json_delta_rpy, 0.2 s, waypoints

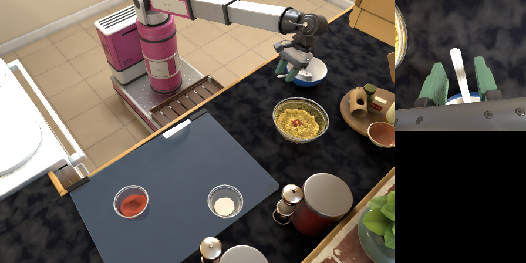R 875 -26 1018, -3 -45 -89, -100 7 0, 40. Camera 1335 -764 1790, -49 35 -80, 63 77 -4

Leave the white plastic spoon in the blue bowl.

{"arm": {"position": {"x": -0.1, "y": 0.3, "z": 3.7}, "grip": 0.49}}
